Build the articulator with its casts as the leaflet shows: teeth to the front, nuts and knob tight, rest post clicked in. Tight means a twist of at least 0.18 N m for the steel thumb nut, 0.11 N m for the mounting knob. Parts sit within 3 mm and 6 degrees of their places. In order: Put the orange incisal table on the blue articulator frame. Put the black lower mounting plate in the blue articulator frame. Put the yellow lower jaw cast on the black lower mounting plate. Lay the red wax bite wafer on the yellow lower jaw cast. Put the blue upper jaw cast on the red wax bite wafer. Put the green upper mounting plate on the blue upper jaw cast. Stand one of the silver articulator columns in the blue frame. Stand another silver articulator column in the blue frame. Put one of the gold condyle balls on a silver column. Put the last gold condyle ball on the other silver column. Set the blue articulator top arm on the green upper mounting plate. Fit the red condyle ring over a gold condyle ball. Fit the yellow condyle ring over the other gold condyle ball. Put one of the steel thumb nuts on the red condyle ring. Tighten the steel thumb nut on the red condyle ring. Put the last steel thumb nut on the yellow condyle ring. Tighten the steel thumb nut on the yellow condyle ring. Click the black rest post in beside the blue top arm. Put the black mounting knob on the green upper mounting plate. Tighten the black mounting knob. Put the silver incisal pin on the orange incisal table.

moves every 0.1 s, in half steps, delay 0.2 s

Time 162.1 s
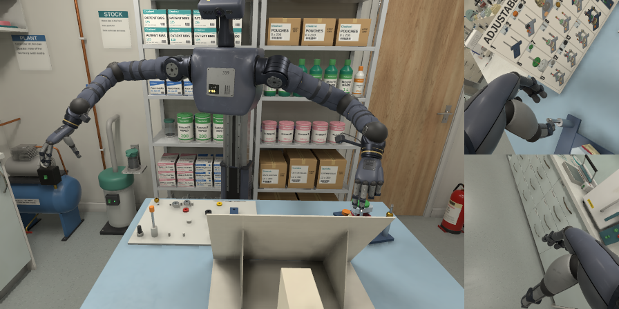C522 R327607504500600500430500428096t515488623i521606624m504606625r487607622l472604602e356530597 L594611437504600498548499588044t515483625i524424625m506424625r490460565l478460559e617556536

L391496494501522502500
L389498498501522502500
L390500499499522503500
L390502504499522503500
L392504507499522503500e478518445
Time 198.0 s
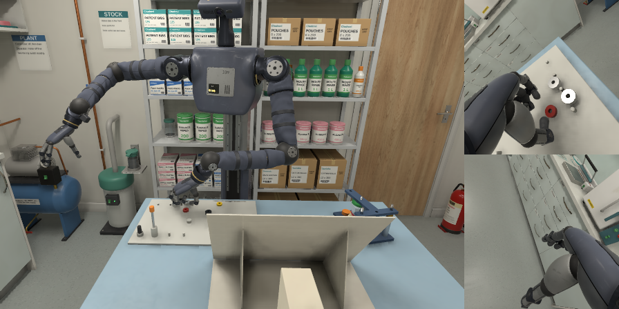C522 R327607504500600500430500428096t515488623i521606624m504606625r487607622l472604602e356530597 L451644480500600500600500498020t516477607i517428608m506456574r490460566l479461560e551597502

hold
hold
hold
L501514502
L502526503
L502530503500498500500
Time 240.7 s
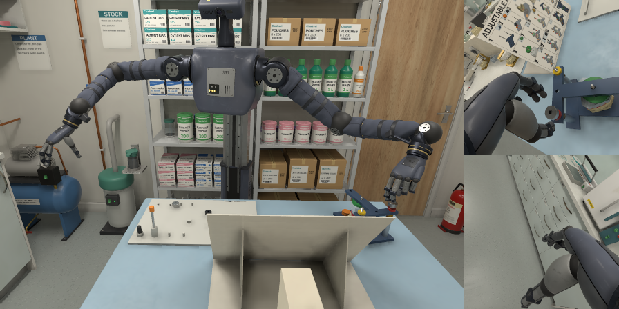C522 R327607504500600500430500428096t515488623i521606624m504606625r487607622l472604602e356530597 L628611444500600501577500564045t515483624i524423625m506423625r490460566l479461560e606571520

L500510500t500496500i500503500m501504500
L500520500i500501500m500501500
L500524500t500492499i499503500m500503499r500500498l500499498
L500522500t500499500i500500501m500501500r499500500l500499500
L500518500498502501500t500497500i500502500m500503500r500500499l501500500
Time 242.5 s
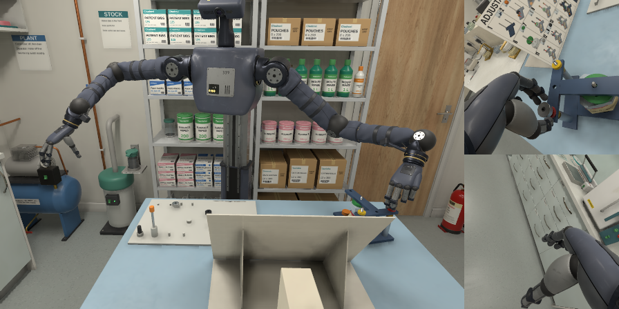C522 R327607504500600500430500428096t515488623i521606624m504606625r487607622l472604602e356530597 L628617443500600500568500574031t515475624i524430625m506429625r490460566l478461559e603576523

L500500500499398498500m500500499e440556539
L499500498500398500500
L498500497500398500500
L498500497500398500500e429546475
L499500498500398500500
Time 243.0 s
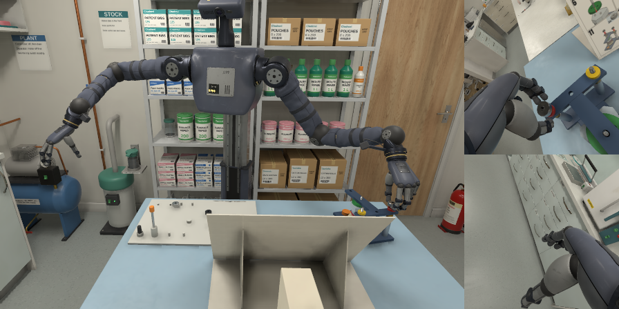C522 R327607504500600500430500428096t515488623i521606624m504606625r487607622l472604602e356530597 L629617444500600500497500600033t515477624i524429625m506429625r490460566l478461559e590589534

L499500498502398499500
L499500498502398499500
L499502498502396499500
L499502498503396501500
L498500497503398501500
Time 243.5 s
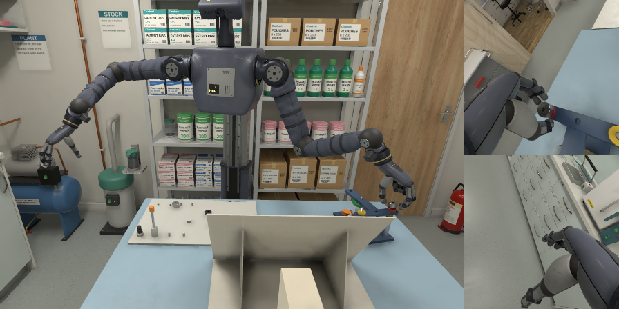C522 R327607504500600500430500428096t515488623i521606624m504606625r487607622l472604602e356530597 L628617444500600499418500557033t515477624i524429625m506429625r490460567l478461559e572598522

L498500497503402501500
L499500498503422501500
L500500500503446501500
L498500501503472501500
hold
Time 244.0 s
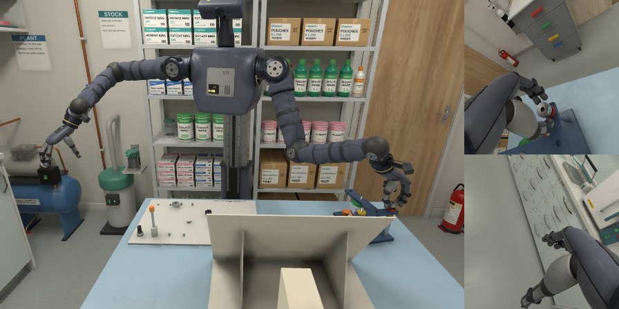C522 R327607504500600500430500428096t515488623i521606624m504606625r487607622l472604602e356530597 L628617444500600499407500464033t515477624i524429625m506429625r490460567l478461559e562594499

hold
hold
L502500499t500496500i500504500m500503500
L503500501502502499500t500488500i500512500m500511500
Li500512500m500511500
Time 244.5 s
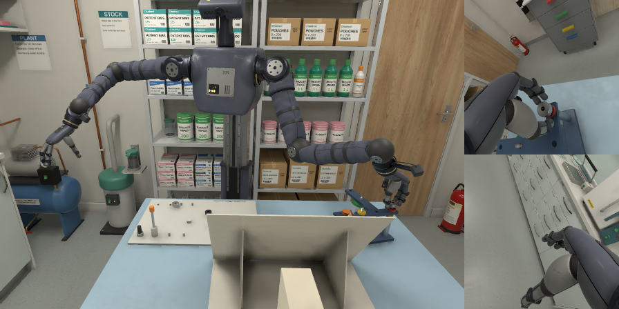C522 R327607504500600500430500428096t515488623i521606624m504606625r487607622l472604602e356530597 L628617444500600500412500453033t515477624i524429625m506429625r490460567l478461559e562592496

L501500502500504500500t500499500i500500499m500499500r500500499
Lt501492497i499500498m500499498r500500498l501499499
L500500500500502500500t502485494i498504497m500503497r500500497l501499497
L502500499500504500500t502482494i499507498m500506497r500500497
L503498501500506500500i499508498m500507498r500500497l501500497
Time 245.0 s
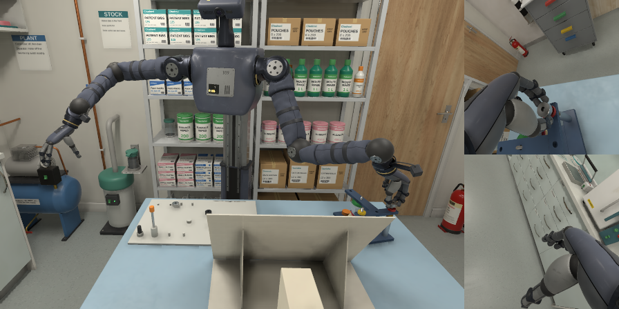C522 R327607504500600500430500428096t515488623i521606624m504606625r487607622l472604602e356530597 L628617444500600500411500455022t515472624i524435625m506435624r490460565l479461559e562592496

L503498501500516500500r500500497
L503498501500530500500i499508498r500500497l500500498e510512531
L503498501500558500500t501484495r500500497l500500498
L503498501498584501500l500500498
L503498501498598501500t501483495m500505498r500499497l500499498
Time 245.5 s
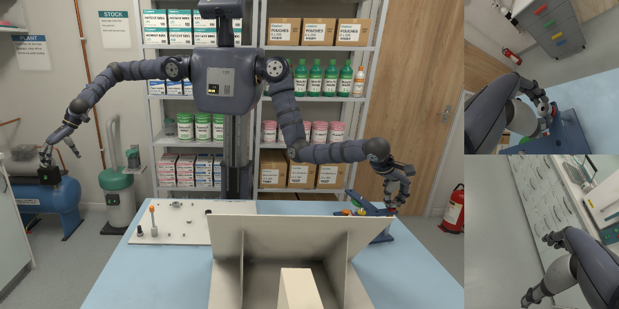C522 R327607504500600500430500428096t515488623i521606624m504606625r487607622l472604602e356530597 L628617444500600501406500466019t516471624i524436625m506437624r490460561l479460555e563594500

L503498501499600498500e542514592
L502498499499600498500
L502498499498602501500r500499499l500499499
L502498499498602501500
L502498499498600501500
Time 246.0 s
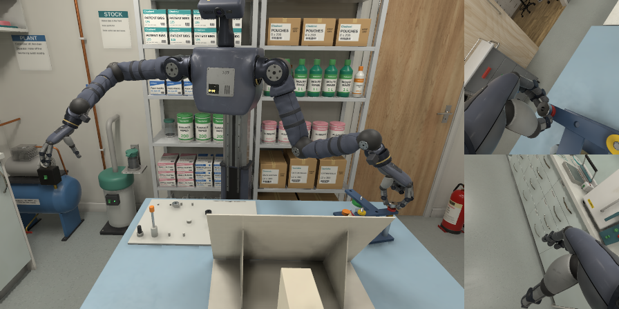C522 R327607504500600500430500428096t515488623i521606624m504606625r487607622l472604602e356530597 L628617444501600501417500555019t516471624i524436625m506437624r490459557l479459552e571598521

L502498499498600501500t500483495r499499499
L502498499498602501500
L502498499498602501500e568450501
L500498500499600503500
L500498500499600503500
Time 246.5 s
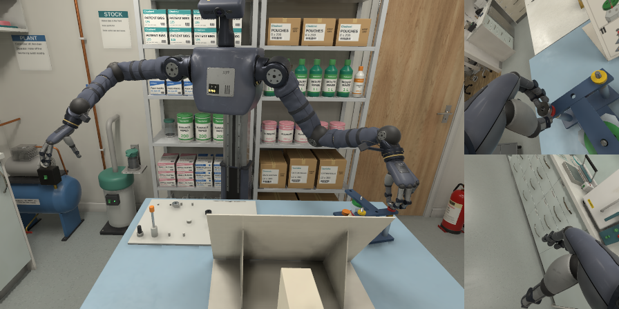C522 R327607504500600500430500428096t515488623i521606624m504606625r487607622l472604602e356530597 L629617444501600501494499600019t516470624i524436625m506437624r490458556l478459551e590590534

L500498500500602500500
L499498498500600500500
L499498498499596503500
L500496500499576503500
L500496500500552500500
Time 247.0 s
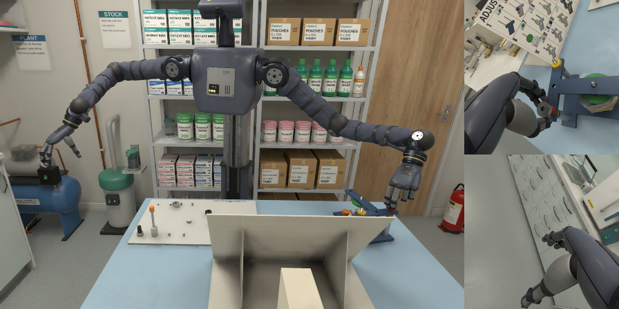C522 R327607504500600500430500428096t515488623i521606624m504606625r487607622l472604602e356530597 L629618444501600501575499566019t515470624i524436625m506436624r490458556l478459551e604574523

L500496500499528498500
hold
L500496500500500500500
hold
Lt500488497i499506499m499505498
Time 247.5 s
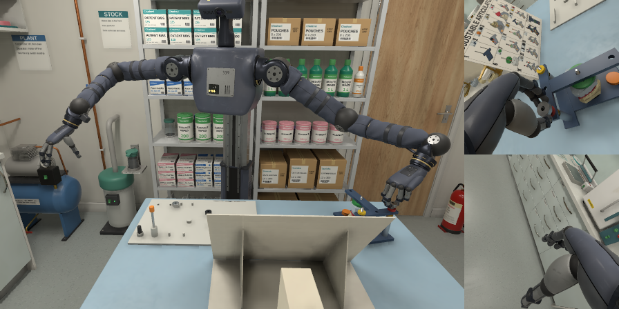C522 R327607504500600500430500428096t515488623i521606624m504606625r487607622l472604602e356530597 L629617444500600500593500537019t515470624i524435625m506436624r490458556l478459551e608566512

L498498501500496500500t500496499i500502499m500502499
L498498501500492500500t500501500i500499500m500499500
L498500501500482500500t500502500i500498500m500498500
L500500500500468500500t500503500i500497500m500497500
L498502501500440500500t500503500i500496500m500496500
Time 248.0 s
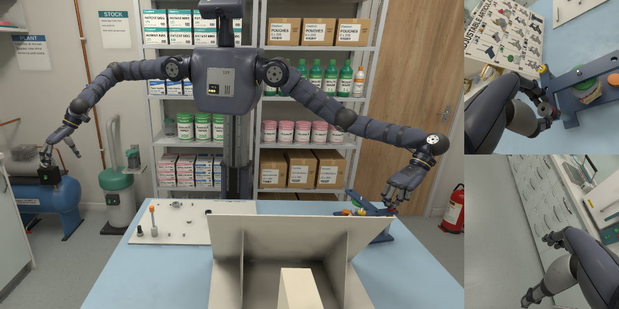C522 R327607504500600500430500428096t515488623i521606624m504606625r487607622l472604602e356530597 L629617444500600500591500541022t515472624i524435625m506435624r490458556l478459551e607566513

L498500501500416500500i500498500
L499500503500402500500e458566573
L501500502500400500500t500502500i500499500r500501502l500501502
L500500500500400500500m500499501r500502506l500501503
L498500501500402500500e445552536
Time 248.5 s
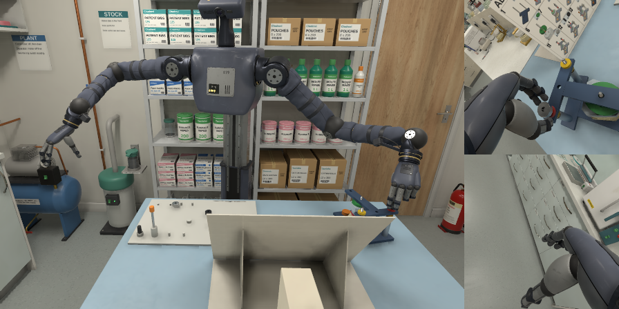C522 R327607504500600500430500428096t515488623i521606624m504606625r487607622l472604602e356530597 L629617444500600500545500589029t515475624i524431625m506431624r490458556l478459551e602578527

L497500499499402498500m500499500l501502503
L499502498499400498500i500499500m500499500r500500502l501502503
L499502498502400499500r500500502l501501503
L499502498503402501500r500500502e432538450
L498502497502402499500r500500502l500500502
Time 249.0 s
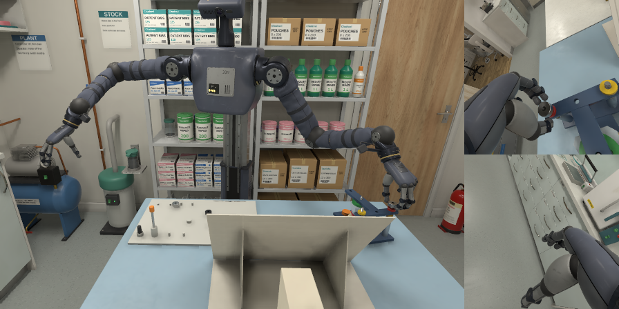C522 R327607504500600500430500428096t515488623i521606624m504606625r487607622l472604602e356530597 L629617444500600500465500594032t514477624i524430625m506430625r490460562l479461556e587591535

L498502497502400499500r500500502
L498500497502400499500
L497500499502400499500l500499501
L497502499503402501500e468484409
L499502498503406501500
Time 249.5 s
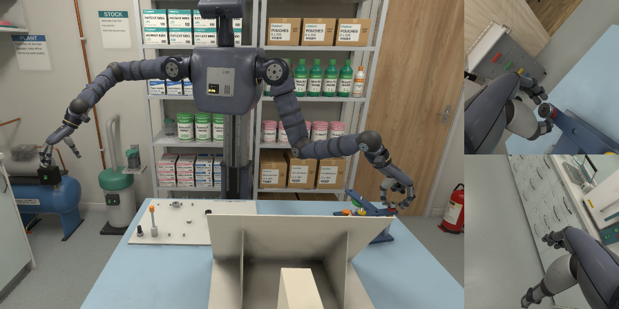C522 R327607504500600500430500428096t515488623i521606624m504606625r487607622l472604602e356530597 L629617444500600499402501521033t514477624i524429625m506429625r490460566l478461559e570598519

L499500498503424501500
L499500498503446501500
L499500498503472501500
hold
hold
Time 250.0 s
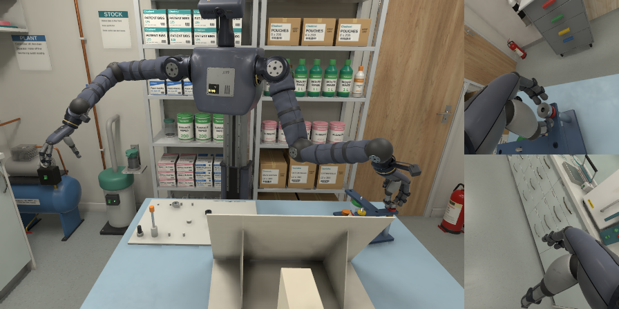C522 R327607504500600500430500428096t515488623i521606624m504606625r487607622l472604602e356530597 L629617444501600500411500455033t514477624i524429625m506429625r490460566l478461560e564593499

hold
L500500500t501496500i500503500m500504500
L500500500500502500500t501488500i500511500m500511500
Li500511500m500511500
L499500503498502501500t500500499i499498500m500499500
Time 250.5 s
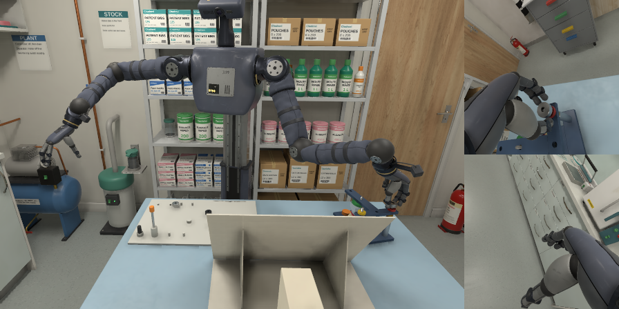C522 R327607504500600500430500428096t515488623i521606624m504606625r487607622l472604602e356530597 L628617444500600500411501454031t515476624i524430625m506430625r490460566l478461560e564592497

L501502502498504501500t501494497i499498499m500500498r500500499l501500499
L500502500t501486495i499502498m500503497r500500497l501500497
L500500500502504499500t501483495i499506498m500506497
L501498502502506499500r500500497l501500497
L503498501500514500500t502484496i499507499m499507498r500500497
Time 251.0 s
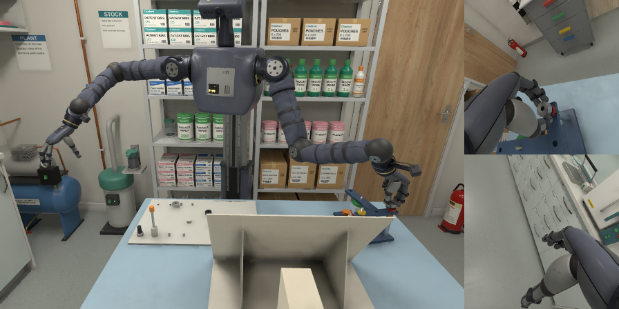C522 R327607504500600500430500428096t515488623i521606624m504606625r487607622l472604602e356530597 L628617444500600500410500456021t515471624i524434625m506435624r490460565l479461558e564593498

L503498501498530501500l500500498
L503498501498564501500i499507498r500500497l500500498
L503500501500594500500t501484495l500500498e527526591
L503500501499610498500r500499497l500499498
L503500501500614500500
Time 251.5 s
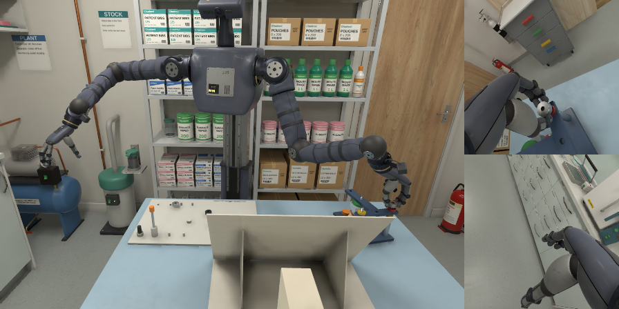C522 R327607504500600500430500428096t515488623i521606624m504606625r487607622l472604602e356530597 L628617444500600500401500490019t516470624i523435625m505436624r490460560l479460554e565596505

L503500501498614501500
L502498499498614501500r500499499l500499498
L502498499498616501500
L502498499498616501500
L502498499498614501500t499485495r500499499
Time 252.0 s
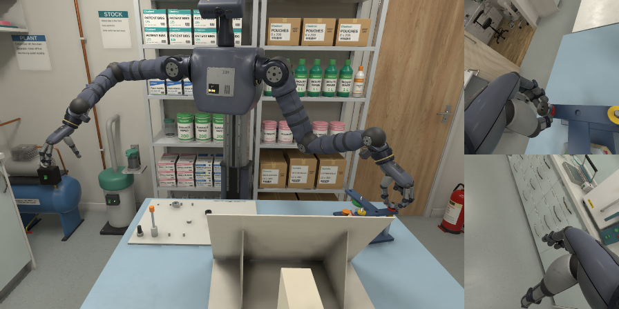C522 R327607504500600500430500428096t515488623i521606624m504606625r487607622l472604602e356530597 L628618444500600501440499580019t516470624i523435625m505437625r490459557l478459551e579596529

L500498500498614501500
L500498500497614502500
L499498498497614502500e556440445
L499498498498614501500
L499498498500608500500
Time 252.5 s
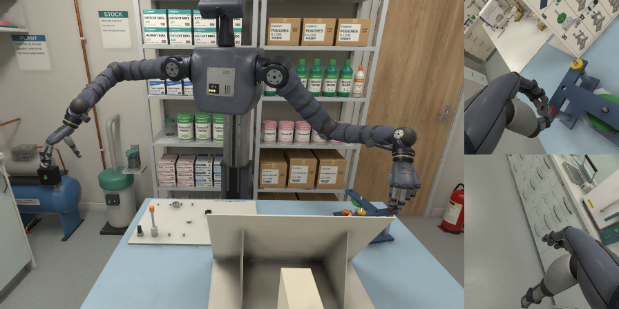C522 R327607504500600500430500428096t515488623i521606624m504606625r487607622l472604602e356530597 L629618444501600500539499592019t515470624i523434625m505436625r490458556l478459551e599581533

L499496498500584500500
L498496501500556500500
L498496501500528500500t500483495i499508498m501507497r499499500
hold
hold
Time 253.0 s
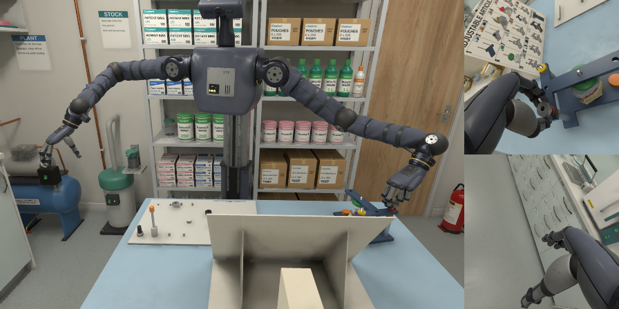C522 R327607504500600500430500428096t515488623i521606624m504606625r487607622l472604602e356530597 L629618444501600500592499540019t515470624i523435625m505436625r490458556l478459551e608566515

hold
L498498501500496500500t500487496i500506498m500506498
L498498501500490500500t500496499i500502499m500502499
L498498501500482500500t500501500i500499500m500499500
L498500501500468500500t500502500i499498500m500498500
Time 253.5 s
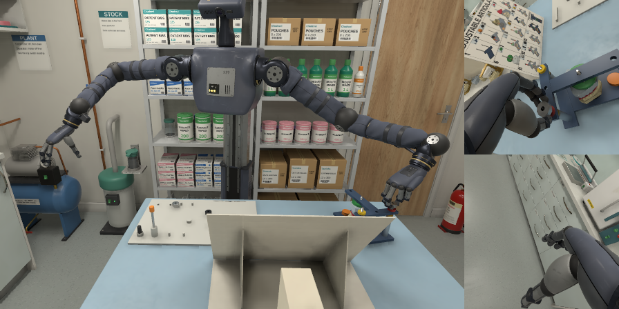C522 R327607504500600500430500428096t515488623i521606624m504606625r487607622l472604602e356530597 L629618444500600500592500540019t514470624i523435625m507436625r489457556l478459551e608566513

L498500501500436500500t500502500i500496500m500497500
L498500501500404500500t501502500i500496500m500496500
L499500503500390500500t501502500i500498500
L501500502499388498500t501502500m500498500r500501502l500501501e447566570
L500500500499386498500t500502500i500499500m500498500r500500504l501502505
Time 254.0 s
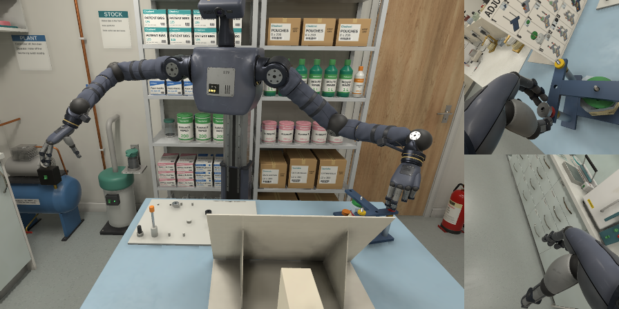C522 R327607504500600500430500428096t515488623i521606624m504606625r487607622l472604602e356530597 L628618444500600501555499583028t514474624i523431625m507432625r489457556l478459551e605575526

L499500498500386500500r500500504l500501504
L499500498500388500500t500501500r500501503l500501503e432554499
L499500498499388498500i501499500r501503504l501501504
L498502497499388498500i501499501l501501504
L498500497502386499500r500501503l501500503
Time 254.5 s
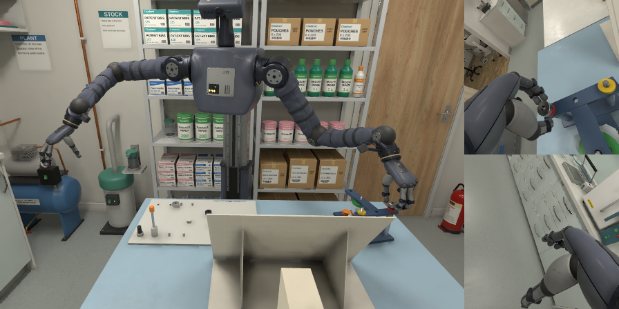C522 R327607504500600500430500428096t515488623i521606624m504606625r487607622l472604602e356530597 L628617444499600500457500590032t515477624i523430625m507429625r490458561l478461555e590590536

L499500498502386499500r500500502
L499500498502388499500
L498502497503388501500
L498500497504392500500
L499500498504416500500r500500501e484472416
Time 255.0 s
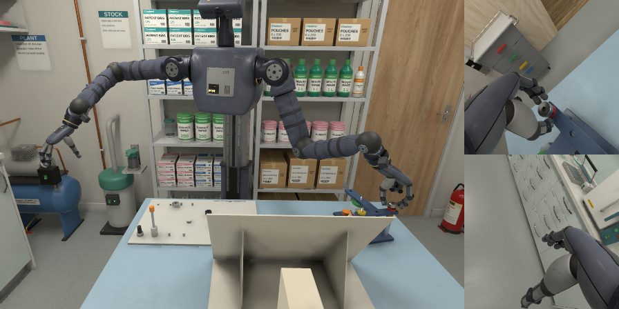C522 R327607504500600500430500428096t515488623i521606624m504606625r487607622l472604602e356530597 L629617444500600498402500519033t515477624i524429626m507429625r490460565l479461559e571598518

L499498498504444500500
L500498500502472499500
hold
hold
L498500501501500502500
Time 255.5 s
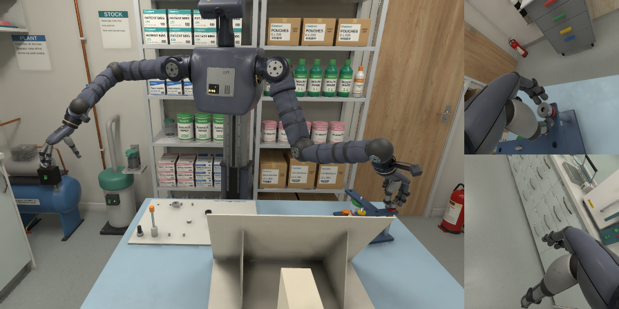C522 R327607504500600500430500428096t515488623i521606624m504606625r487607622l472604602e356530597 L629617444501600499411500455033t515477624i524429626m507429625r490460566l479461559e566593500

hold
Lt500497501i500505500m500503501
L502502499t500489501i500513500m500511501
L502502499501502502500t500489500m500512500
Lt501495499i499503499m499502499r500499499
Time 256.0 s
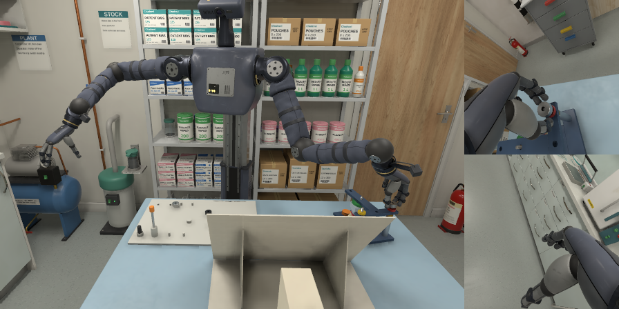C522 R327607504500600500430500428096t515488623i521606624m504606625r487607622l472604602e356530597 L628617444500600500411500455031t515476624i524430626m507430625r490460566l479461559e566593499

L500502500500502500500t502488496i498504498m499502497r500499498l500499498
L499502498500504500500t502481493i498507496m499505496r500500497l500500497
L500500500i498508497m500506497r500500497l501500497
L501500502500504500500t503481494i498511497m500509497r500500497l501499498
L503498501500506500500r500500497l501499498
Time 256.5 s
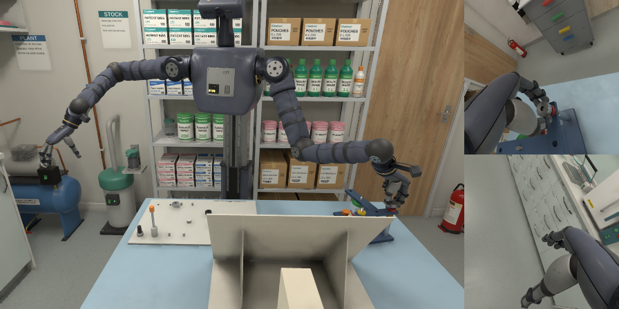C522 R327607504500600500430500428096t515488623i521606624m504606625r487607622l472604602e356530597 L628618444499600500410500457020t514471624i524436626m506436625r490460564l479460557e566593500

L503498501500514500500r500500497l500500498
L500500500499530498500t502481494m500507497r499500497l500500498
L500500500500564500500
L502500499500594500500r500499498l500499498e529522590
L503500501498608501500
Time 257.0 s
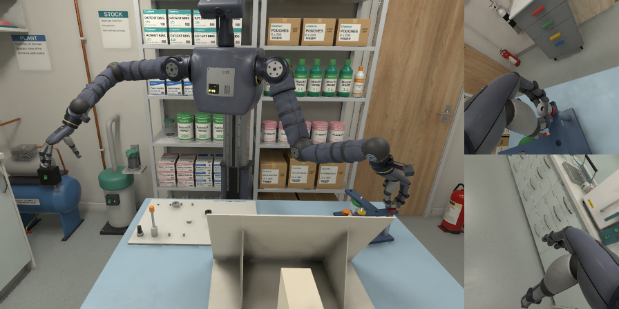C522 R327607504500600500430500428096t515488623i521606624m504606625r487607622l472604602e356530597 L628618444500600500405500468019t515471624i523436626m506437625r490460559l479460554e567594503

L503500501498612501500
L502500499498612501500t501481494m500507498r499499499l500499499
L502500499498612501500
L502500499498612501500
L500500500498612501500r500499499
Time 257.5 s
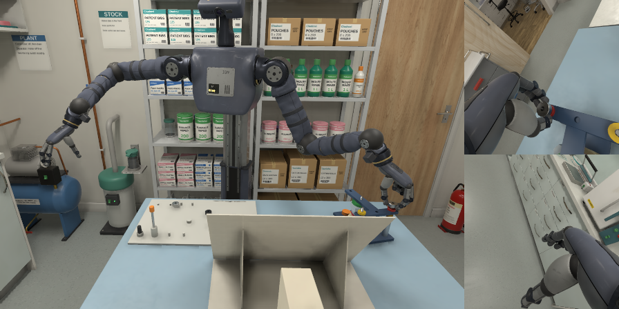C522 R327607504500600500430500428096t515488623i521606624m504606625r487607622l472604602e356530597 L628618444500600501425499567019t515471624i523436626m506437625r490459557l478458551e578596527

L500500500499612503500
L502500499499612503500
L500498500499612503500e560444464
L500498500499612503500
L499500498499612503500
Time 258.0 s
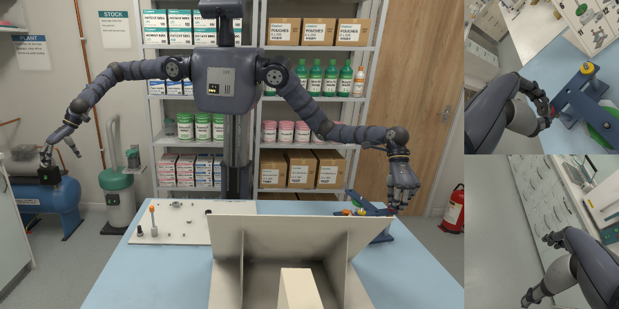C522 R327607504500600500430500428096t515488623i521606624m504606625r487607622l472604602e356530597 L628618444501600501508499600019t514470624i523436626m506437625r490458556l478458551e597583536

L499500498499608503500
L500498500498584501500
L500496500498554501500
L500496500500528500500
hold
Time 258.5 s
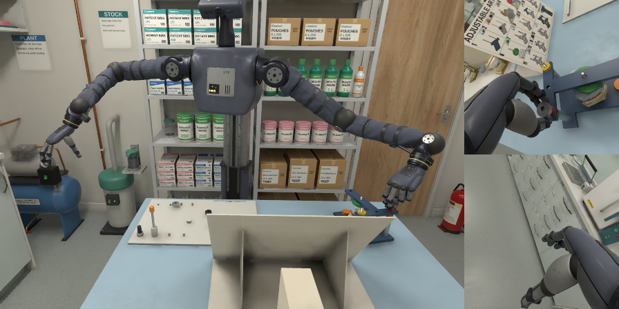C522 R327607504500600500430500428096t515488623i521606624m504606625r487607622l472604602e356530597 L629618444500600500588500547019t514471624i523436626m506437625r490458556l478458551e608568517

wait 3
L498498501
L498496501
hold
Lt500481494i499511496r500499499
hold
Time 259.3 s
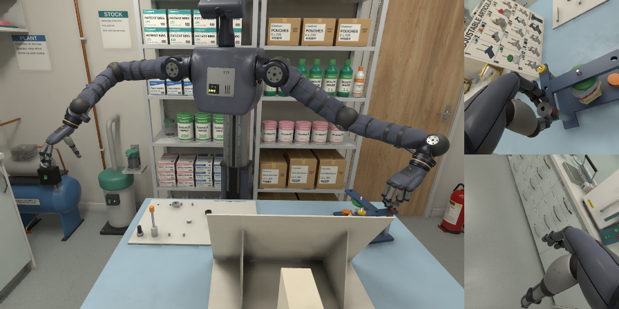C522 R327607504500600500430500428096t515488623i521606624m504606625r487607622l472604602e356530597 L629618444500600500591500541019t514471624i523436626m506437625r490458556l478458551e608565514

hold
L498496501500496500500t500490498i499505499m500503499
L498498501500492500500t501500500i499500500m500501500
L498498501500482500500t501501500i500498500m500499500
L498498501500466500500t501502500i500497500m500497500
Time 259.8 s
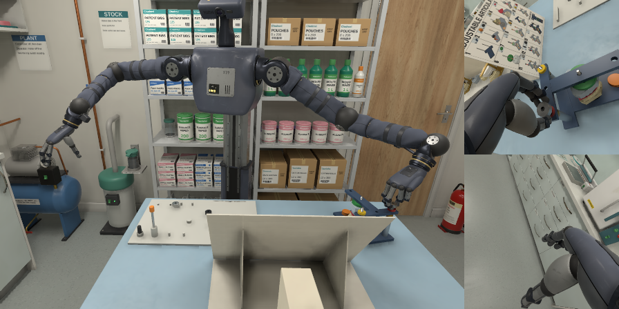C522 R327607504500600500430500428096t515488623i521606624m504606625r487607622l472604602e356530597 L628618444500600500591500542019t513471624i524437625m506437625r490457556l478458551e608565514

L498500501502436499500t501503500i500496500m500496500
L498502501502406499500t501504500i500494500m500494500r500502502l500501501
L499500503500392500500t501504500r500503504l501503503
L499498503499388498500t501502500r500502506l500501504
L500500500499388498500l500501503e445558552
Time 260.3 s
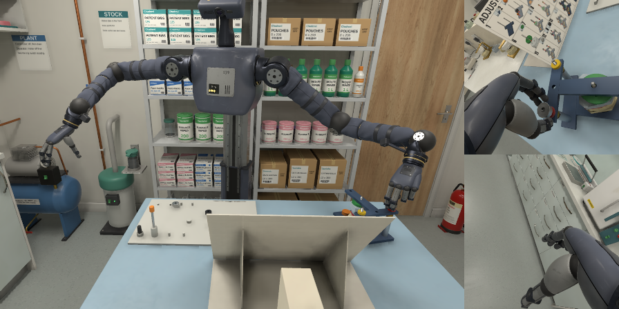C522 R327607504500600500430500428096t515488623i521606624m504606625r487607622l472604602e356530597 L628618444500600501563499578029t514476625i524431626m506432626r490458556l478458551e605574526

L499502498500388500500t500499500r500500503
L499502498500388500500r500500502l500500503e434554500
L499502498502388499500r500500502
L499500498502388499500r500500502l500500503
L498500497502388499500r500500502
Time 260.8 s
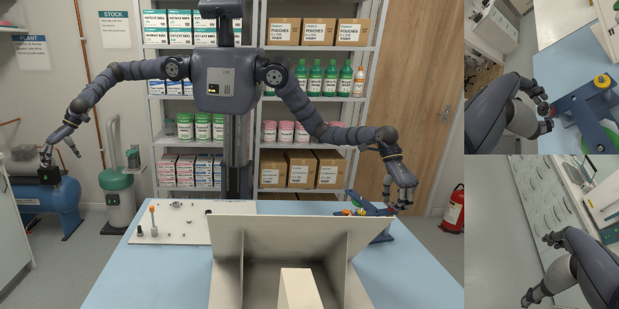C522 R327607504500600500430500428096t515488623i521606624m504606625r487607622l472604602e356530597 L628618444499600501466499594033t515477625i524429626m506429626r490460563l478461556e591588538

L498502497502388499500r500500502l501500501
L498502497503388498500l501500501
L499502498504388500500
L499500498504394500500
L497500499504418500500
